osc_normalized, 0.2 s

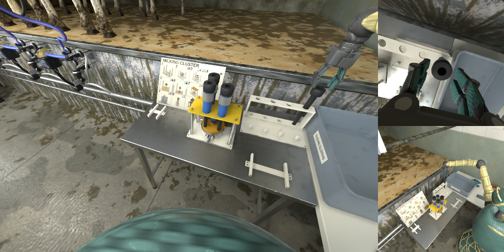R 798 -551 283, 0 0 -100, -26 -97 0, 59. Camera 131 7 623, 70 7 -71, 10 -100 0

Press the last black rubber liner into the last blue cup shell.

[-0.002, -0.001, -0.112, 0.000, 0.000, 0.000, -0.05]
